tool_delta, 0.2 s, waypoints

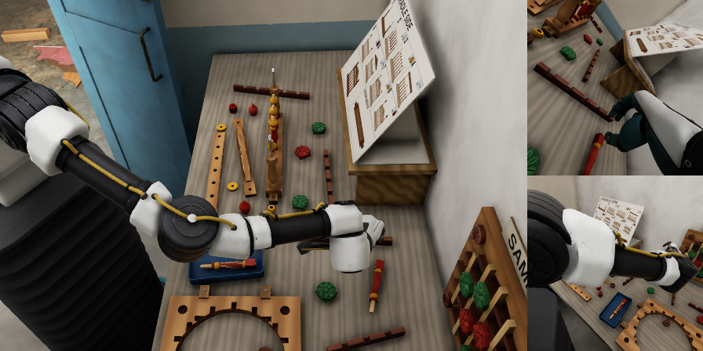R 181 924 621, 29 95 12, 20 -19 96, 28, tips 15 25 125, 24 68 126, 7 68 126, -10 40 66, -22 39 60. Base. Camera 1024, -5 73 68, 100 6 0

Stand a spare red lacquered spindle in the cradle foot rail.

R495497502503503517503t500498500i500501500m500501500r500500499l500500500 B500500500
